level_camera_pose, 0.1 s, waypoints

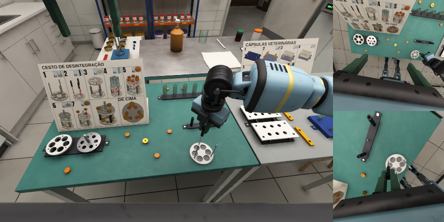R 140 437 318, 0 100 0, 70 -1 -71, 11. L -172 114 359, 0 100 0, 100 0 0, 110. Base. Head 0 47. Camera 561, 0 73 68, 100 0 0
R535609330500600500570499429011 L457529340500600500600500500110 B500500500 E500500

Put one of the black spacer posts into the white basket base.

R535618330500600500570500429000 B499501500 E501500
